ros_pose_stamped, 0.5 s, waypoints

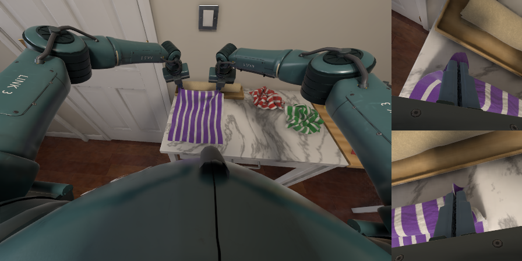R 674 -53 963, 41 1 -91, 0 -100 -1, 2. L 677 146 963, 41 -1 -91, 26 -96 13, 2. Base. Head 6 54. Camera 102 7 1375, 58 6 -81, 10 -100 0
right_pose: {position: {x: 0.6738, y: -0.0533, z: 0.9628}, orientation: {x: -0.978, y: 0.004, z: -0.208, w: 0.006}}
right_gripper: {position: 0.0020}
left_pose: {position: {x: 0.6768, y: 0.1456, z: 0.9625}, orientation: {x: 0.967, y: 0.142, z: 0.207, w: 0.038}}
left_gripper: {position: 0.0019}
base: {forward: 0.0000, left: 0.0000, turn_left: 0.000}
head: {pan: 0.098, tilt: 0.951}

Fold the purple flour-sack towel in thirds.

right_pose: {position: {x: 0.6325, y: -0.0549, z: 0.9493}, orientation: {x: -0.968, y: 0.003, z: -0.249, w: 0.004}}
right_gripper: {position: 0.0030}
left_pose: {position: {x: 0.6361, y: 0.1437, z: 0.9504}, orientation: {x: 0.962, y: 0.108, z: 0.248, w: 0.036}}
left_gripper: {position: 0.0034}
base: {forward: 0.0001, left: -0.0002, turn_left: 0.000}
head: {pan: 0.099, tilt: 0.949}
